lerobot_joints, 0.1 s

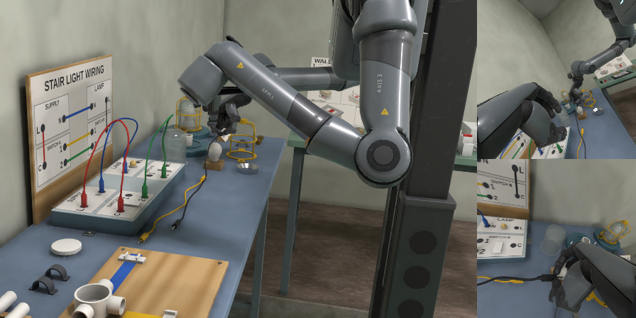R joints -23 45 -22 132 7 -69 82, 399 -259 967, 1 33 -95, 80 -57 -19, 0, tips 17 33 107, 25 56 108, 6 44 66, -13 41 59. L joints -11 26 -6 135 84 -74 -40, 382 65 1105, -2 -57 -82, -29 79 -54, 27, tips 17 -25 123, 25 -69 124, 6 -69 125, -13 -40 67. Torso joints 832. Base. Camera 193 1232 1366, 10 -95 -30, -99 -12 6
{"right_j1.pos": -23.1, "right_j2.pos": 44.8, "right_j3.pos": -22.2, "right_j4.pos": 132.1, "right_j5.pos": 6.6, "right_j6.pos": -68.6, "right_j7.pos": 81.6, "right_grip.pos": 0, "right_thumb_x.pos": 17.5, "right_thumb_y.pos": 33.3, "right_thumb_z.pos": 107.4, "right_index_x.pos": 24.8, "right_index_y.pos": 55.9, "right_index_z.pos": 108.5, "right_middle_x.pos": 5.6, "right_middle_y.pos": 44.0, "right_middle_z.pos": 66.3, "right_ring_x.pos": -13.4, "right_ring_y.pos": 41.5, "right_ring_z.pos": 59.0, "left_j1.pos": -10.8, "left_j2.pos": 25.7, "left_j3.pos": -6.2, "left_j4.pos": 135.2, "left_j5.pos": 84.5, "left_j6.pos": -73.5, "left_j7.pos": -40.3, "left_grip.pos": 28, "left_thumb_x.pos": 17.0, "left_thumb_y.pos": -25.1, "left_thumb_z.pos": 123.0, "left_index_x.pos": 25.5, "left_index_y.pos": -68.6, "left_index_z.pos": 124.1, "left_middle_x.pos": 5.6, "left_middle_y.pos": -68.6, "left_middle_z.pos": 124.7, "left_ring_x.pos": -13.1, "left_ring_y.pos": -40.2, "left_ring_z.pos": 66.7, "t1.pos": 832.5, "forward.pos": 0.0, "left.pos": 0.0, "turn_left.pos": 0.0}

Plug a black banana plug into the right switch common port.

{"right_j1.pos": -26.6, "right_j2.pos": 50.3, "right_j3.pos": -10.8, "right_j4.pos": 135.8, "right_j5.pos": 26.9, "right_j6.pos": -64.2, "right_j7.pos": 74.3, "right_grip.pos": 0, "right_thumb_x.pos": 18.5, "right_thumb_y.pos": 39.3, "right_thumb_z.pos": 105.4, "right_index_x.pos": 24.7, "right_index_y.pos": 50.9, "right_index_z.pos": 106.5, "right_middle_x.pos": 5.6, "right_middle_y.pos": 45.0, "right_middle_z.pos": 64.3, "right_ring_x.pos": -13.4, "right_ring_y.pos": 42.5, "right_ring_z.pos": 56.9, "left_j1.pos": -10.6, "left_j2.pos": 25.7, "left_j3.pos": -6.1, "left_j4.pos": 135.1, "left_j5.pos": 84.6, "left_j6.pos": -73.6, "left_j7.pos": -40.2, "left_grip.pos": 29, "left_thumb_x.pos": 17.1, "left_thumb_y.pos": -24.9, "left_thumb_z.pos": 123.0, "left_index_x.pos": 25.2, "left_index_y.pos": -68.5, "left_index_z.pos": 124.2, "left_middle_x.pos": 5.6, "left_middle_y.pos": -68.8, "left_middle_z.pos": 125.2, "left_ring_x.pos": -13.1, "left_ring_y.pos": -40.2, "left_ring_z.pos": 66.8, "t1.pos": 831.7, "forward.pos": 0.0, "left.pos": 0.0, "turn_left.pos": 0.0}
